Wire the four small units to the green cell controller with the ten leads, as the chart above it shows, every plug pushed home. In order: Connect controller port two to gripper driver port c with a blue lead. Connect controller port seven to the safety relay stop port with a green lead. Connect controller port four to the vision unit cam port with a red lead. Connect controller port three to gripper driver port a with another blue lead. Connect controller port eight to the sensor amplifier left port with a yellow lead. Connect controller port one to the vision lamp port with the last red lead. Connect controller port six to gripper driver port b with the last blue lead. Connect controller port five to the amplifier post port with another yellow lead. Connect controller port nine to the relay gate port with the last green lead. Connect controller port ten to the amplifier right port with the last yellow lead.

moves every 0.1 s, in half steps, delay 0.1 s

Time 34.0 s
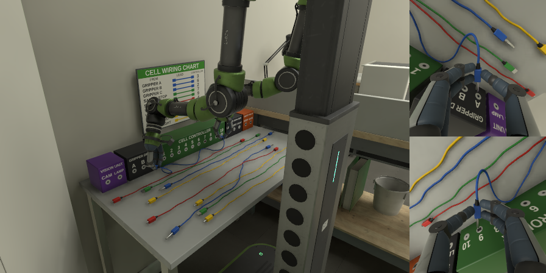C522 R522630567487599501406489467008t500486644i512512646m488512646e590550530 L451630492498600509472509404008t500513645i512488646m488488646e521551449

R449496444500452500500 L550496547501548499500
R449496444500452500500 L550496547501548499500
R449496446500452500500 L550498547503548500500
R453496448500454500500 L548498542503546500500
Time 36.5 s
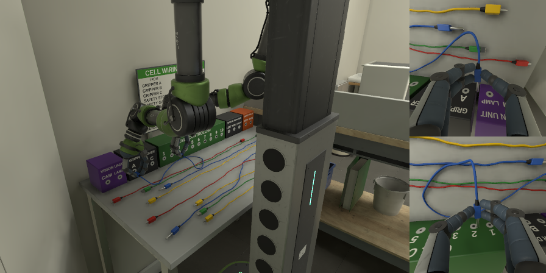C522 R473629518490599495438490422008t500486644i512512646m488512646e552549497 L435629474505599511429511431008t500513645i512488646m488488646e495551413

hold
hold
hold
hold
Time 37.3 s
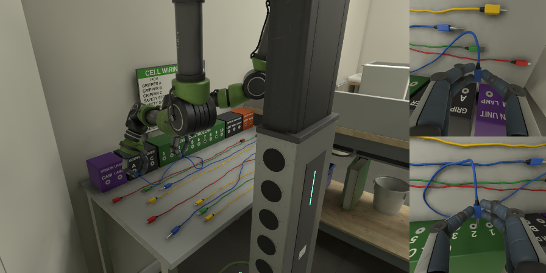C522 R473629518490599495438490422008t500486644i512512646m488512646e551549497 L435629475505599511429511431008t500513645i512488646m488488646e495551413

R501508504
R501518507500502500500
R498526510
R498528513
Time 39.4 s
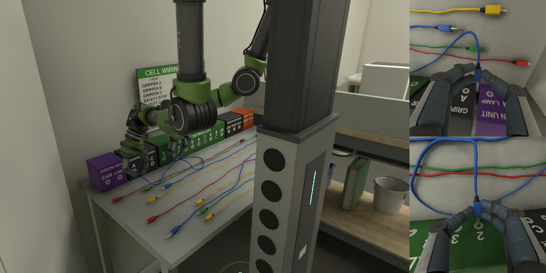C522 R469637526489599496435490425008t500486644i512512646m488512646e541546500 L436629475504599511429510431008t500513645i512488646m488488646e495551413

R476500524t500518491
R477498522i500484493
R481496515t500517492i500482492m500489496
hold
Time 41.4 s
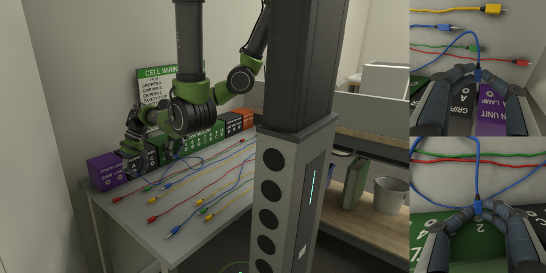C522 R466637528490599495436490424011t500487643i512516647m488514646e538545501 L435629475504599510429510431008t500513645i512488646m488488646e495551413

R510500490500496500500m500499499
Rm500498499
Rt500495502i500496500m500501500
Ri500495500m500502501
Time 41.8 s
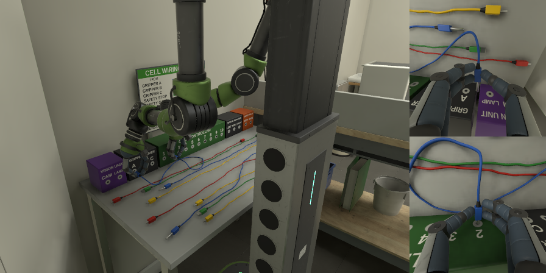C522 R468637526489599495438489422011t500487643i512516647m488514646e541546500 L436629475504599510429510431008t500513645i512488646m488488646e495551413

Rt500495502i500495500
Rt500501500i500498499m500499500
R503498500t500512496i500492496m500491497
Rt500520491i500486493m500484494
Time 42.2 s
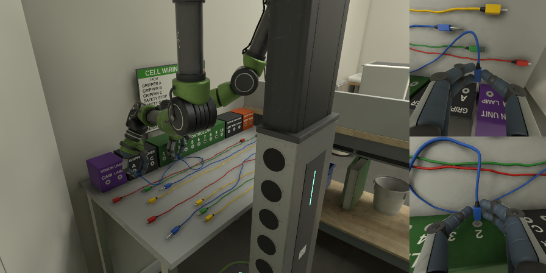C522 R468637526489599495438490422014t500482645i512512647m488515646e541546500 L436629475504599510429510431008t500513645i512488646m488488646e495551413

Ri500486494m500486494
Rt500512495i500488496m500490496
Rt500512495i500489496
R496498504
R491498508
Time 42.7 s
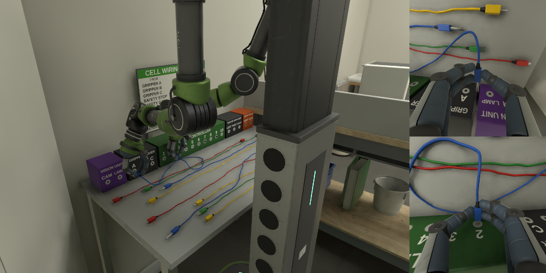C522 R468637526489599495438490422007t500487643i512510646m488511645e541546500 L436629475504599510429510431008t500513645i512488646m488488646e495551413

R487498513
R484498515t500515493i500487494m500488495
R481498518t500517492i500485493m500486494
R480496520t500519490i500484492m500484493
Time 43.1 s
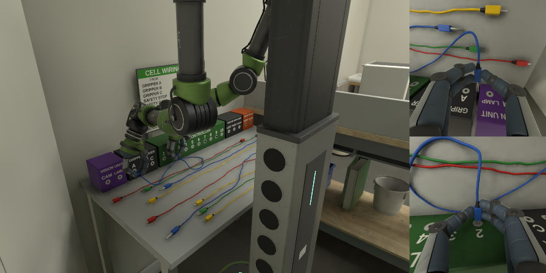C522 R467638527490599495438490422006t500487643i512510646m488511645e539546501 L436629475504599511429510431008t500513645i512488646m488488646e495551413

R480496520
R480496520t500519491
Rt500518491
hold
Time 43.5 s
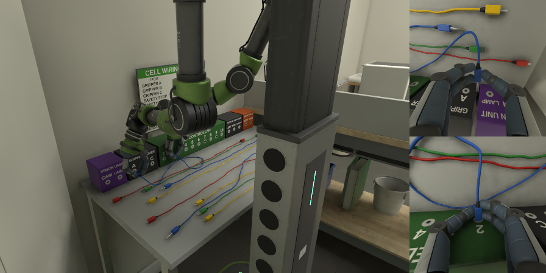C522 R465638529491599494438490422006t500488643i512511646m488512645e536544502 L436629475504599511429510431008t500513645i512488646m488488646e495551413

hold
hold
hold
R494498506501500501500t500509496i500491497m500492497
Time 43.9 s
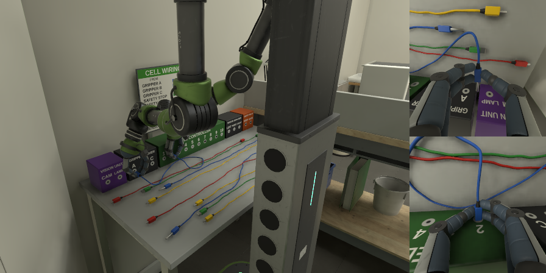C522 R465638529491599494438490422006t500488643i512511646m488512645e536544502 L436629474504599511429511431008t500513645i512488646m488488646e495551413

R503498500t500499500i500499500m500499500
R504498499500500500500t500498500i500501500m500501500
Rt500498500i500503500m500502500
Rt500498500i500503500m500503500
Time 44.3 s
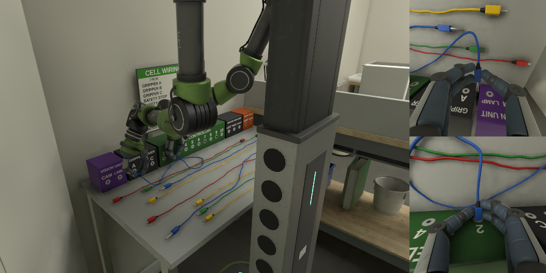C522 R466638529490599495438490422009t500487643i512512646m488513646e537545501 L436629475504599511429510431008t500513645i512488646m488488646e495551413

R504496499t500498500 Li500507497m500504499
R514478489t500499500i500501499
R528462481500502500500t500501500 L506498500
R554454486500510500500t500501500i500502500m500501500 L517498517
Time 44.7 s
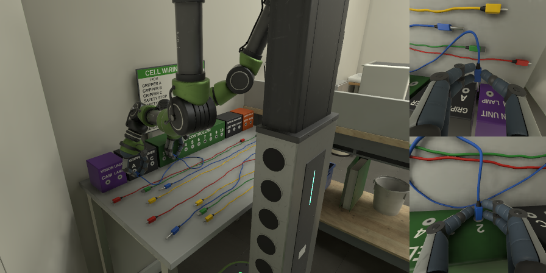C522 R466637529491599494438490422014t500484643i512515646m488516646e538545501 L435629475504599510429510431008t500513645i512488646m488488646e495551413

R579460504500522500500t500498501i500503500m500502500 L532500539
R599472527500534500500t500496502i500503501m500503500 L552500564500502500500
R611482542500540500500t500495502 L567500583
R617490551500544500500 L574500596
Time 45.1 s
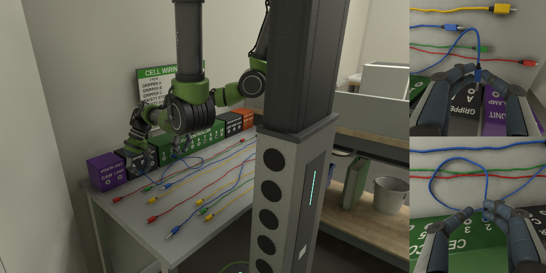C522 R476631528490599495432490428017t500483644i512518646m488518646e550549499 L439630479504599510429510431008t500513645i512488646m488488646e494551415

R620492554500546500500m500501501 L577504596
R617494554500546500500i500501500 L564512586t500493498i500507497m500506498
R610494549500544500500 L547526571501502499500t500492497i500508497
R593496541500536500500t500499500 L526536550t500491497m500507498
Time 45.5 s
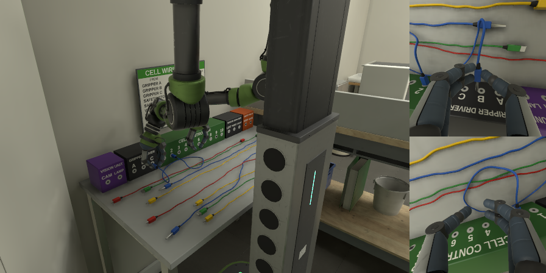C522 R494629537489599498416489447022t500480645i512519646m488520647e563551497 L451630494504599510428510431008t500514645i512488646m488488646e491551423

R572496530501528499500 L508542531t500493497i500507497m500505498
R545496517 L498530516t500494498i500506498
L497518506500500500500t500495498i500505498m500504498
hold
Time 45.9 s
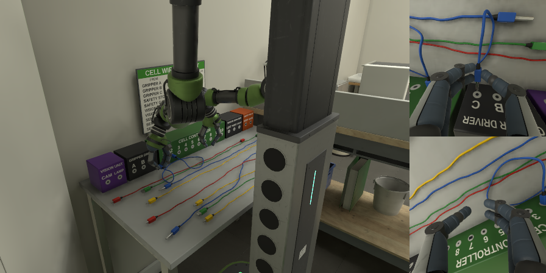C522 R507629543488599499408489462023t500479645i512519646m488520647e570551495 L454636501505599510428511432008t500513645i512488646m488488646e489550430

R501500499500502500500 Lm500503499
hold
L501498499
hold
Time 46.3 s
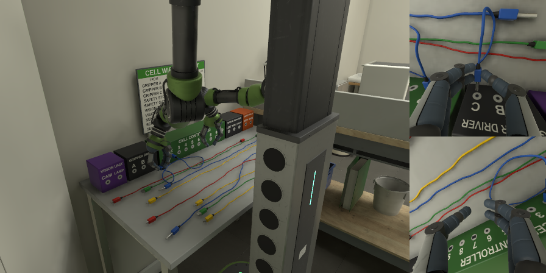C522 R508629543489599500408489463023t500479645i512519646m488520647e570551494 L453637501505599510428510432009t500514645i512488646m488488646e489550431

R501498499
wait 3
Lm500505498
L500500497
hold
